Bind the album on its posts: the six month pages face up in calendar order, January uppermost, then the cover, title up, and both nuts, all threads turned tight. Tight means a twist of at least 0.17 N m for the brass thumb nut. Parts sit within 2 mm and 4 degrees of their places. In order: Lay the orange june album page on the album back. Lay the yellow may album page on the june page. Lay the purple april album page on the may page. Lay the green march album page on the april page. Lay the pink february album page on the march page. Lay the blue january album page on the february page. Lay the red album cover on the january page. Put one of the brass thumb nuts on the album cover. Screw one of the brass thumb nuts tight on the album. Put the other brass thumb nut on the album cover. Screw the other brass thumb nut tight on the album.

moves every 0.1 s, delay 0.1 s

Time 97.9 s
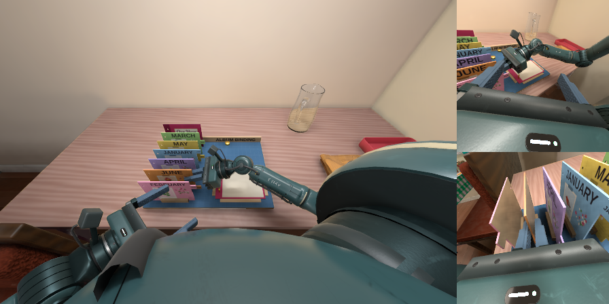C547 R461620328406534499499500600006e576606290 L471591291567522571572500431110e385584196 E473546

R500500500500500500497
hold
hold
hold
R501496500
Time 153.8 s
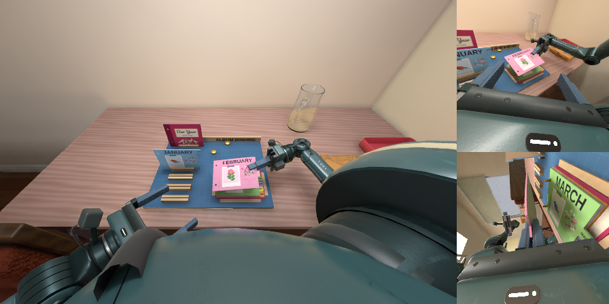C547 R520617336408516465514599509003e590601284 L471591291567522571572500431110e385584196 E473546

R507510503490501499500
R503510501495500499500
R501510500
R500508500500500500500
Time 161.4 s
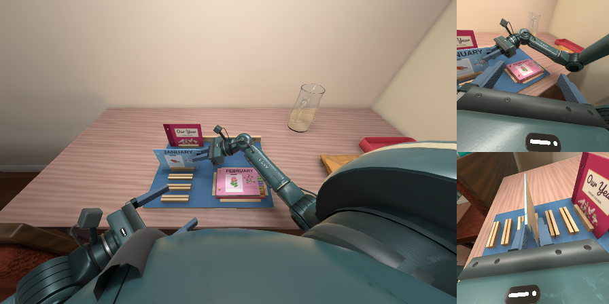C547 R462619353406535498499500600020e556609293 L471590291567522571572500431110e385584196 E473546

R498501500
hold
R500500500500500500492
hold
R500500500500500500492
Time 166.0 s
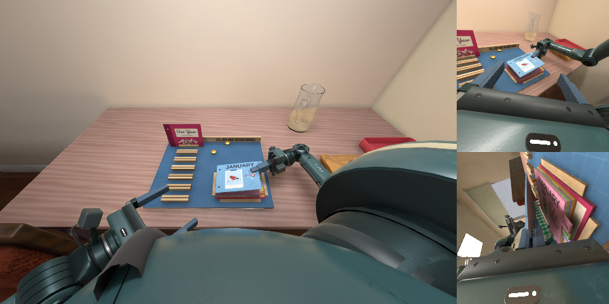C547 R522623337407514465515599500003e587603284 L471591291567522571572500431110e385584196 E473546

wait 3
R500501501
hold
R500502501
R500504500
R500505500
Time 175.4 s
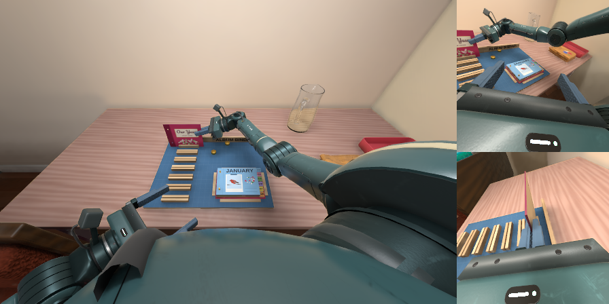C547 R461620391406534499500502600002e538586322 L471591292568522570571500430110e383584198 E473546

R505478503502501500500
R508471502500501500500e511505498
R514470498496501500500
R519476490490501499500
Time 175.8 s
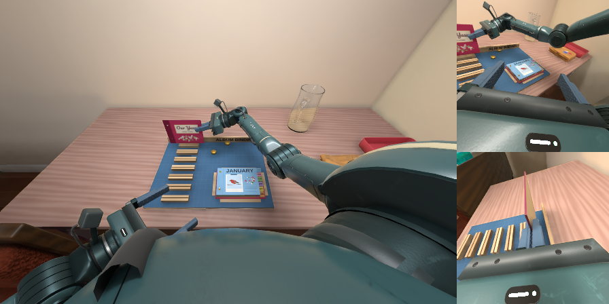C547 R462610390406535499499503600002e543587321 L471591291567522571572500431110e385584196 E473546

R526486482485501499500
R529496475482501499500
R531503472481501499500
R532506470481501499500
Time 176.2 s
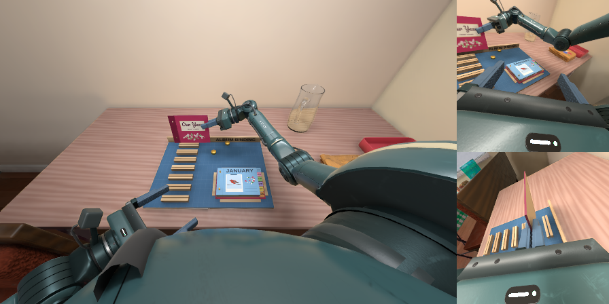C547 R472605383407536494502521598002e551591318 L471591291567522571572500431110e385584196 E473546

R532506470481501499500e527515480
R531506470481502499500
R531506471480502498500
R532506470480501498500
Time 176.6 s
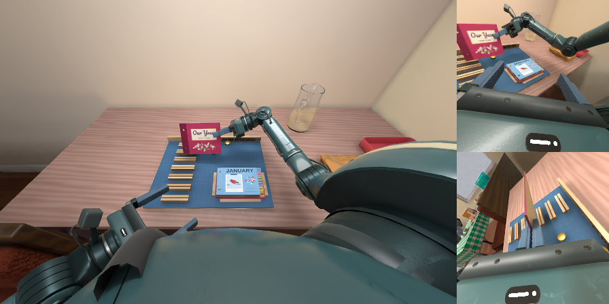C547 R487608369407535486506550586002e567598307 L471591291567522571572500431110e385584196 E473546

R532506470481501499500
R531506470481501499500
R531506471481501499500e523505477
R531506471481501499500e521503476
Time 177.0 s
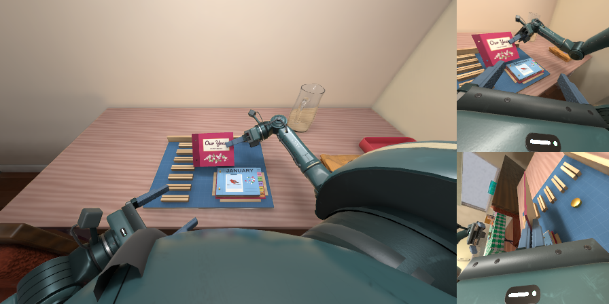C547 R500610357408532478509572569002e579601298 L471590291567522571572500431110e385584196 E473546

R528506474481501499500e520501478
R524507477481501498500e518499482
R519508482481502498500e513500486
R516508486480502498500
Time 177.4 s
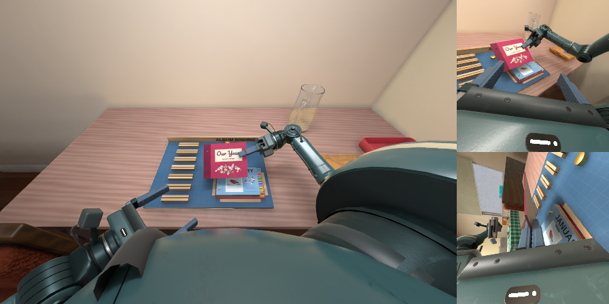C547 R511612347408528473512586549002e585601292 L471591291567522571572500431110e385584196 E473546

R514509488481501499500
R513509489481501499500
R512510489481502498500
R511509490483502498500
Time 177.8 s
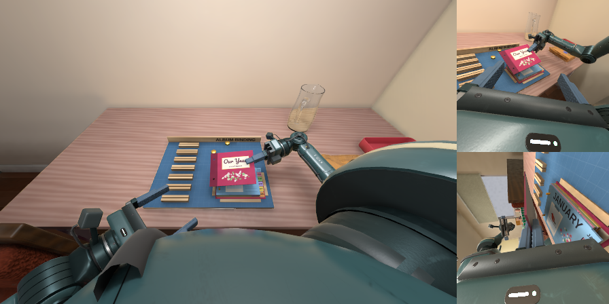C547 R517616342408522468515596522002e588601287 L471591291567522571572500431110e385584196 E473546

R509510491486501499500
R507511494490500500500
R504512497494500500500
R501511499
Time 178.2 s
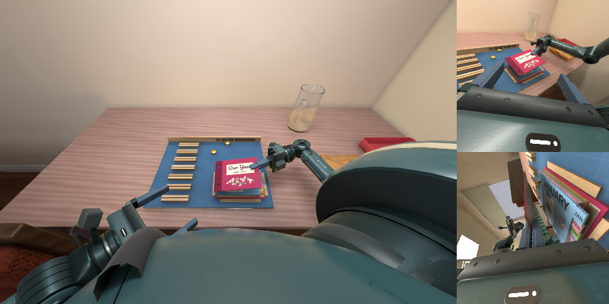C547 R521620338408517466517598501002e590600285 L471591291567522571572500431110e385584196 E473546

R500507500
R500504500
hold
hold
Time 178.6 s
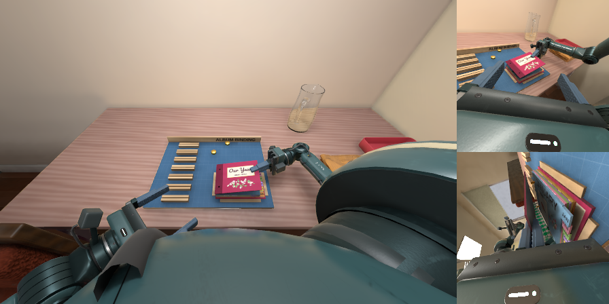C547 R522623338408516466518598499002e589601285 L471591291567522571572500431110e385584196 E473546

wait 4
R500501500
R500502501
R500503501
R500504500
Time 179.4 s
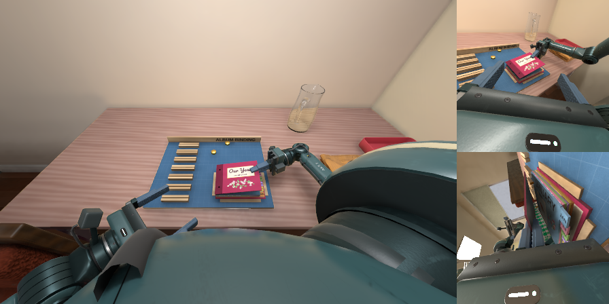C547 R522624338408516466518598499002e589601285 L471591291567522571572500431110e385584196 E473546

R500505500
R500505500
R500505500
R500504500
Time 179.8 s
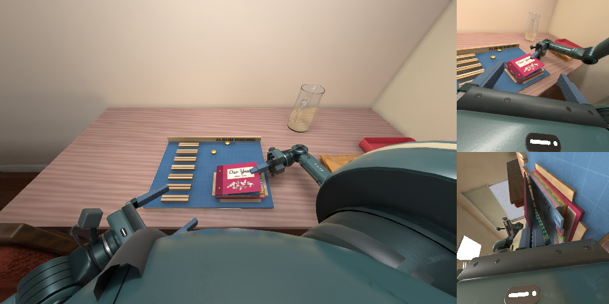C547 R522626338408516466518598500002e589601286 L471591291567522571572500431110e385584196 E473546

R500502500
R500501500
hold
hold
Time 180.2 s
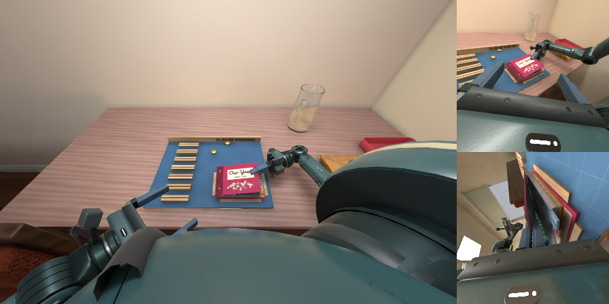C547 R522627338408516466518598499002e588601286 L471591291567522571572500431110e385584196 E473546

hold
R500500500500500500527
hold
hold
hold
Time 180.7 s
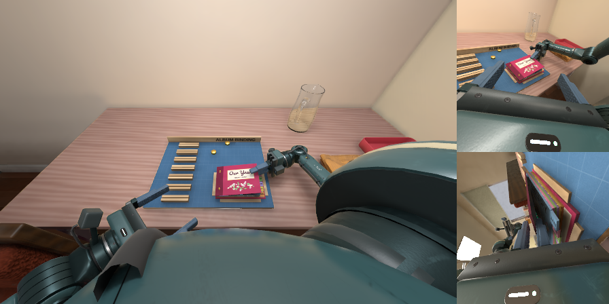C547 R522627338408517466518598500023e588601286 L471591291567522571572500431110e385584196 E473546

hold
hold
R502500501
R506500502
R512499505
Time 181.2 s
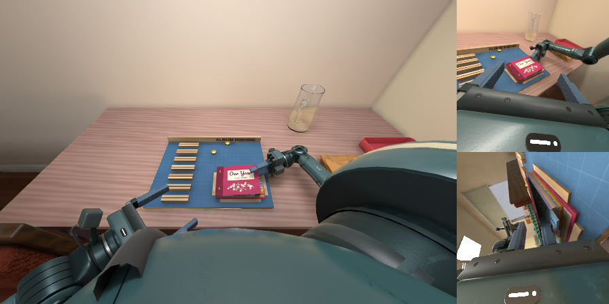C547 R522627338408516466518598499029e588601286 L471591291567522571572500431110e385584196 E473546

R519499507
R522497507501499500500
R520492506503497500500
R515485504507493499500
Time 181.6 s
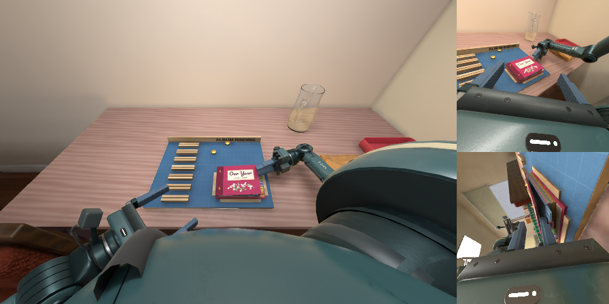C547 R530626341408517465518598501029e591598289 L471591291567522571572500431110e385584196 E473546

R507480502510489499500
R499479502512487499511e504487518
R492483503512486499500e504483523
R488488505513486499500e501481527
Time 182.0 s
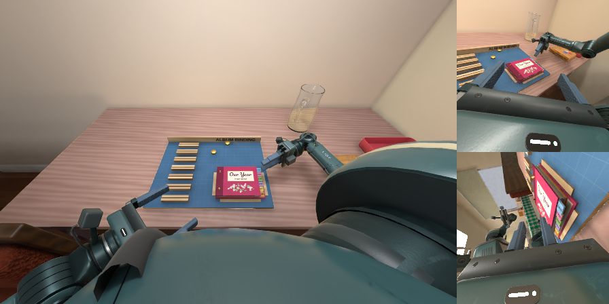C547 R532619342413523455518597515034e592594294 L471591291567522571572500431110e385584196 E473546

R485493508513486499500e493485527
R484495509513486500500e489487526
R483495509513486500500e487488525
R484495509513487499500e487486524
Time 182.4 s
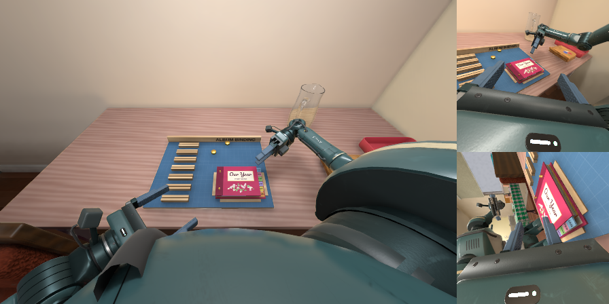C547 R526615345426534442512591539040e589586308 L471591291567522571572500431110e385584196 E473546

R484495509513487499500e485487523
R484495509513486499500e484486523
R484496510513486499500e482487522
R484495510513486499500e483485521
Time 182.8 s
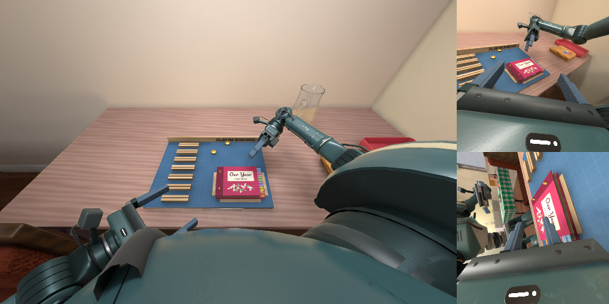C547 R519613349439546436502582557040e582581317 L471591291567522571572500431110e385584196 E473546

R484495510513486499500e482485519
R484495510513487499500e483484518
R484495510513487499500e482484517
R485497511513486499500e482483516
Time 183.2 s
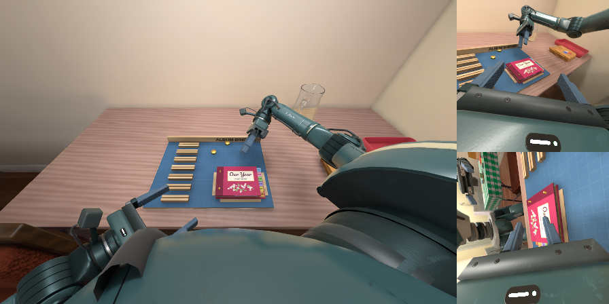C547 R512611353453559435490570571040e574574325 L471590291567522571572500431110e385584196 E473546

R484499511513486499500e480486514
R486503511513486499500
R486506510513486499500
R487508510513487500500
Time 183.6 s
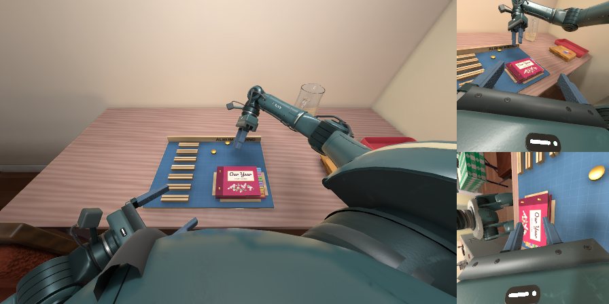C547 R507611357465570438477558578040e568570329 L471590291567522571572500431110e385584196 E473546

R487510510513487500500
R487510511513486499500
R486510511513486499500
R486510511513486499500
